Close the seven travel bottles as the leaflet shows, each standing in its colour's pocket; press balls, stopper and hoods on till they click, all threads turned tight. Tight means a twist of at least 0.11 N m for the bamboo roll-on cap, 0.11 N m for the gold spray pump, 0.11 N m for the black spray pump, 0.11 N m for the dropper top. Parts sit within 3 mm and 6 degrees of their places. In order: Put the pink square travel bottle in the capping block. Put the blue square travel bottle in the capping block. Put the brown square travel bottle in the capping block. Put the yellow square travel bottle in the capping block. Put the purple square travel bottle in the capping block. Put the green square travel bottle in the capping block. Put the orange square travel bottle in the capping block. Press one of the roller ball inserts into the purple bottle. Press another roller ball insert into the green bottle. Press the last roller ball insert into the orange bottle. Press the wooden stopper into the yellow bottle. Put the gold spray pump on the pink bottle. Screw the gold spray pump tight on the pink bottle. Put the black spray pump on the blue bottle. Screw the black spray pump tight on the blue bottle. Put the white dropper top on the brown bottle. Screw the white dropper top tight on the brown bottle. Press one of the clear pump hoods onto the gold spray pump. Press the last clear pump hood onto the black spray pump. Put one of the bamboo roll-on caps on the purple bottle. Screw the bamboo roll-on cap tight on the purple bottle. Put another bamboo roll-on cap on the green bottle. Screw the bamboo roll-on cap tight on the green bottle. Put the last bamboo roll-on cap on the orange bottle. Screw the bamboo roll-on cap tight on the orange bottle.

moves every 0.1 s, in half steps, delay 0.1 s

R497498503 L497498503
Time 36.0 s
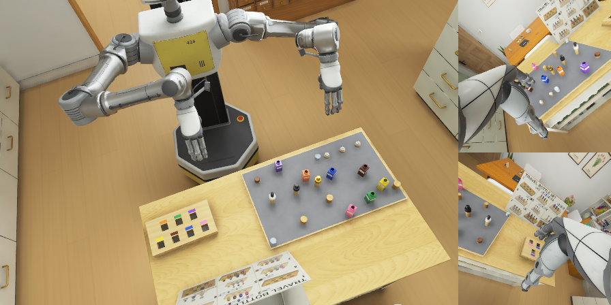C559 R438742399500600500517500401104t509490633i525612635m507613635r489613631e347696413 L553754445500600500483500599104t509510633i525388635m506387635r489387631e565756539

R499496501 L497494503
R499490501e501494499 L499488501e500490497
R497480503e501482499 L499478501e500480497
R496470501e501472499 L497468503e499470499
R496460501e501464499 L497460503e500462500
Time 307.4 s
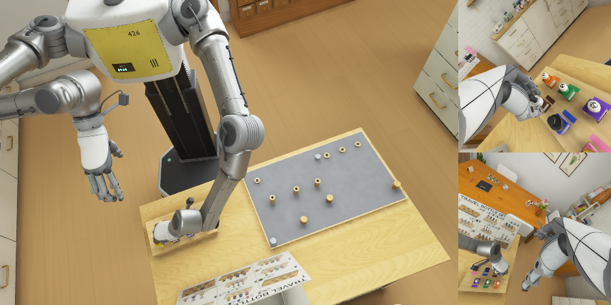C559 R402678338500600500506500400104t509490633i525612635m507613635r489613631e313630362 L404794332501600501600499509025t515471634i526430636m507429635r489454560e478687371

L496496501497382503500r500502505
L497496503499382501500t500499500i499499500r500501506e496502498
L498498504497382500500r500501506e477518496
L501498504499382499500r500501505
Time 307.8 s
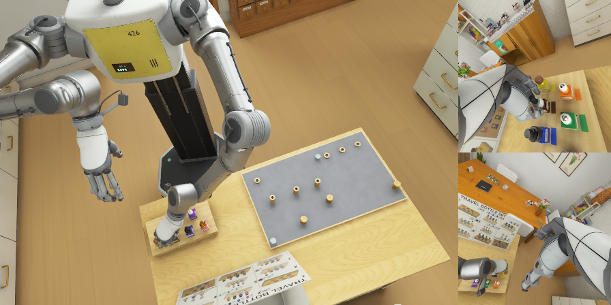C559 R402678338500600500505500400104t509490633i525612635m507613635r489613631e313630362 L404793332499600501560499580028t515472634i526428636m507428635r489456566e483684371

L501498504499382499500r500501504e445544497
L500500506500382497500
L497498503499382496500e422556502
L498500504499392496500t501496500i500504500m500503501
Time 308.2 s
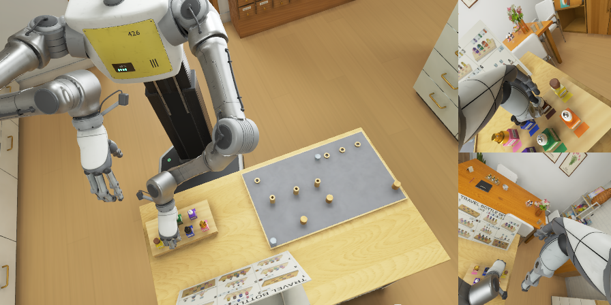C559 R402678338500600500506500400104t509490633i525612635m507613635r489613631e313630362 L404793332498600501480499598028t515471634i525427636m507427635r489457571e475692371

L498498504499406496500t501494500i500506500m500504501e428546508
L500498506499434496500i500506500m500505500
L498498504500468497500i500506500m500506500
Lt500500499i500501499m500506499
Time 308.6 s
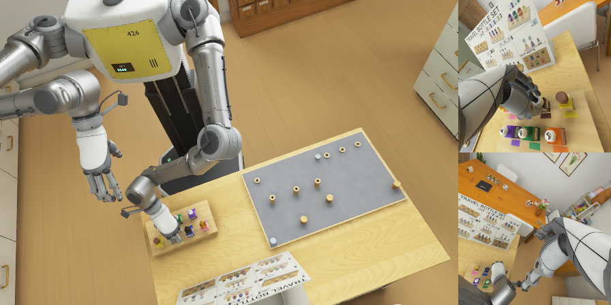C559 R402678338500600500506500400104t509490633i525612635m507613635r489613631e313630362 L404793332499600500430500572020t515468635i526432636m507432636r489457571e463701373

Lt501495499i499504499m499502499
Lt501487497i499506498m499503498r500500498
L500498503499508499500t502483496i499507498m499504498r500500497
L499498501499536499500t501485496m500505498r500500497
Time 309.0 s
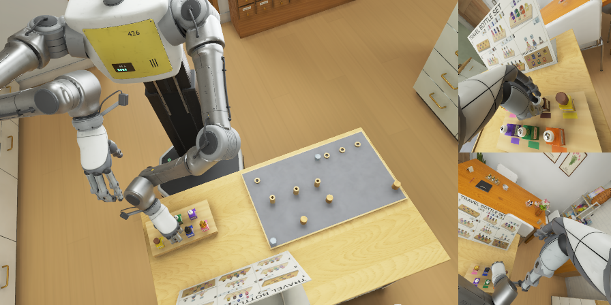C559 R402678338500600500506500400104t509490633i525612635m507613635r489613631e313630362 L404793332500600500430500571018t516467635i526433636m506433635r489457570e461702373

L500498500500566500500t501486496i499508498m500506498r500500497e540466490
L501498501501594501500t501485495i498509497m500507497r500500497
L504498502501610501500t501483495i498510497r500500497e570446492
L503500503501618501500t501482494i498511496m500508496r500499497e568444496
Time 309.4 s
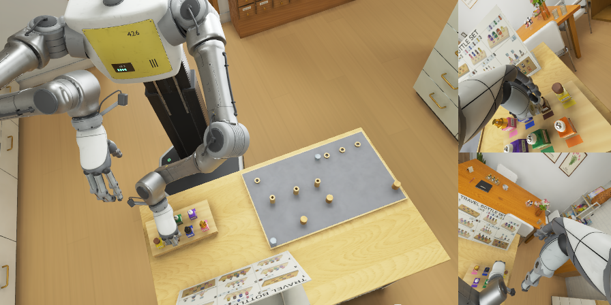C559 R402678338500600500506500400104t509490633i525612635m507613635r489613631e313630362 L404793332500600500473500596017t516466634i526433636m506434635r489457566e468696371

L500498503500618503500t501482495r500499497e559450499
L500498503500618503500t501482495m500507497r500499497
L500498503501618501500t501482494i498510497r500499498
L503498503501620501500t501481494
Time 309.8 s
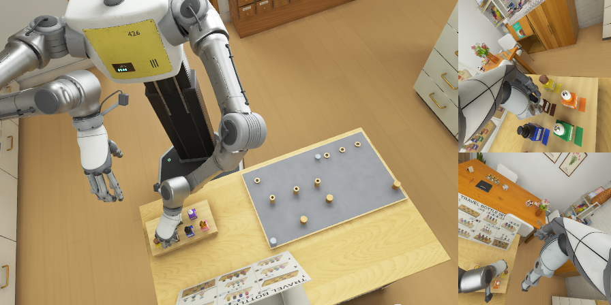C559 R402678338500600500506500400104t509490633i525612635m507613635r489613631e313631362 L404794332501600500553500585016t516467635i526434635m507434635r489455562e480686371

L503500503501618501500t501481494r500498499
L504500502501618501500t501482494
L500500503504618502500t501482494
L500500503503618500500t501482494
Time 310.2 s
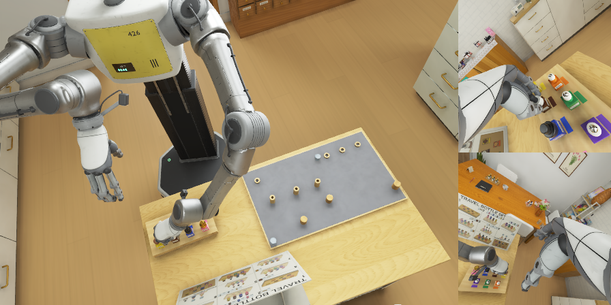C559 R402678338500600500505500400104t509490633i525612635m507613635r489613631e313630362 L404794332501600499599499516016t516466634i526433636m507434635r489453560e482685371

L500498503503612500500t501488497i499507498m500505498
L500498503503598500500t500497500i500502500m500501500
L498498504503566500500t500501500i500499500m500499500
L498498504501506499500
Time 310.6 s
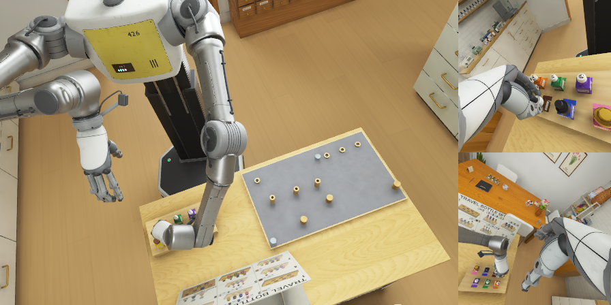C559 R402678338500600500505500400104t509490633i525612635m507613635r489613631e313630362 L404794332500600500584500446018t516467635i526433636m507433635r489453560e467691369

L501500504501448499500t500500499i500499500
L503498503500408500500t500500499i500499500m500499500
L503498503499390501500t500503500i500496500m500496500
L500496503499384501500t499504500i499495500m500494500r500502504
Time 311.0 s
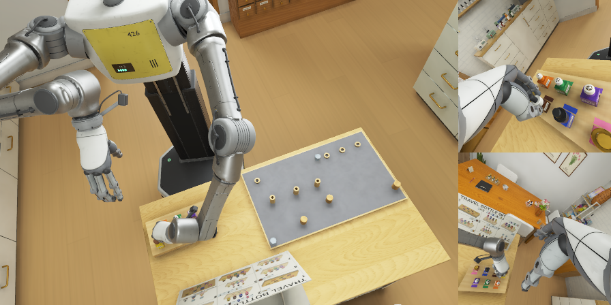C559 R402678338500600500506500400104t509490633i525612635m507613635r489613631e313630362 L404794332501600501598500483021t515469634i526431636m507432635r489453560e473689370

L500496503499382501500t500503500i499497500m500496500r500501506
L497496503499382501500t500501500m500499500r500501506
L497496503499380501500t500499500r500501505
L499496501497382500500r500502504e473504492
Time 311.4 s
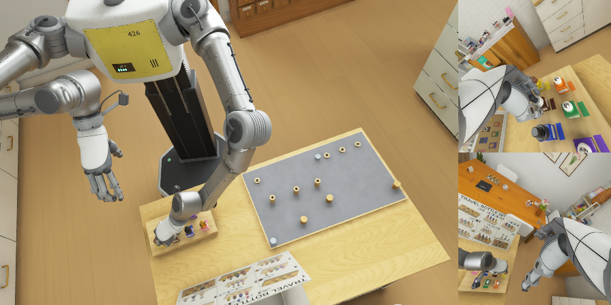C559 R402678338500600500505500400104t509490633i525612635m507613635r489613631e313630362 L404794332500600501579500561029t515472634i525427636m507427635r489455567e483684371

L500498503499382499500r500501503e455518490
L501498504499382499500
L500498506497382497500r500500501e436546497
L500498506499384496500
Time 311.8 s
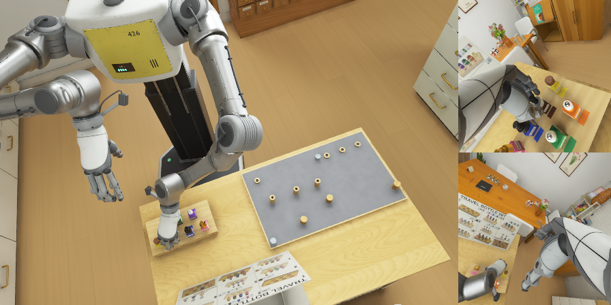C559 R402678338500600500506500400104t509490633i525612635m507613635r489613631e313631362 L404793331498600501507499600028t515471634i525427636m507427635r489456571e477688370

L498498504499388496500t500498500i500504499m500502500e422554505
L498500504500402497500t501495500i500507499m500505500
L498498504499424496500i500506500e440536507
L500498506499456496500t501496500i500504500m500505500
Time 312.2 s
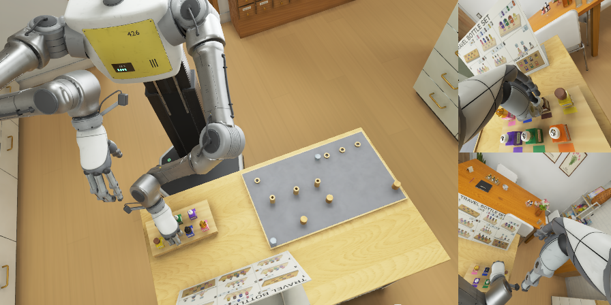C559 R402678338500600500506500400104t509490633i525612635m507613635r489613631e313630362 L404794332498600500438499579021t515469634i525432635m507431635r489456571e465698371

L500498503500484497500t500501500i500499500m500505500
Lt500498499i500502499m500501499
Lt501490497i499505498m500503498r500500499
L501498501499508499500t501488497i499506499r500500497
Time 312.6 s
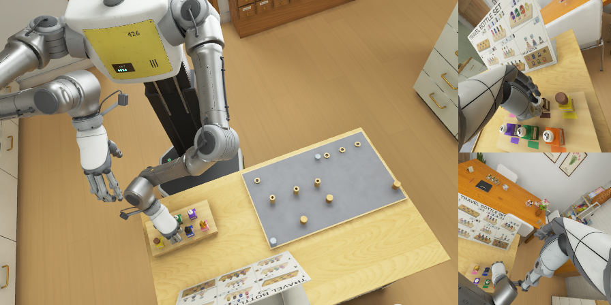C559 R402678338500600500506500400104t509490633i525612635m507613635r489613631e313631362 L404793332499600500429500570020t515469634i526433635m507433635r489456571e460700372

L501498501499534499500t501488497m500504498
L501498501500564500500t501488497i499507498m500505498r500500497e537470493
L501498501500590500500t501488497r500500497
L501498501501608501500t501486496i499508497m499506498r500500497e564448492
